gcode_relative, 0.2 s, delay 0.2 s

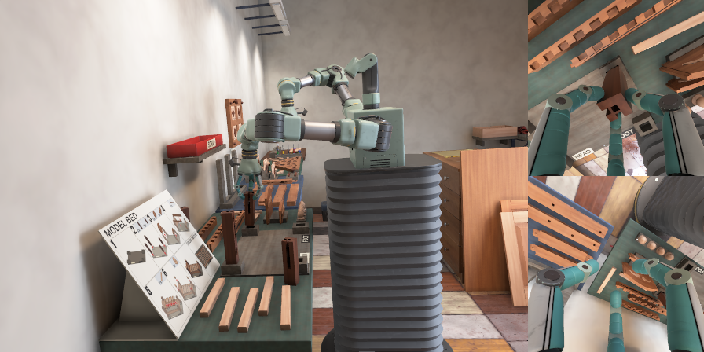R 363 -323 340, 0 0 -100, 0 100 0, 52, tips 0 -34 147, 29 17 147, -29 17 147. L 509 78 166, 10 -10 -99, 0 -100 10, 33, tips 0 22 146, 23 -14 146, -22 -13 146. Base. Camera 239 1597 506, 13 -98 -17, -99 -12 -8

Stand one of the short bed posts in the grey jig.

T1 G91 G1 X0.0 Y0.0 Z0.0 A0.0 B0.0 C0.0 S52.4
T2 G91 G1 X0.0 Y0.6 Z-3.8 A0.4 B-0.6 C0.5 S18.4
T2 M100 (thumb) 0.0 1.0 0.0
T2 M100 (middle) -1.0 -1.0 0.0
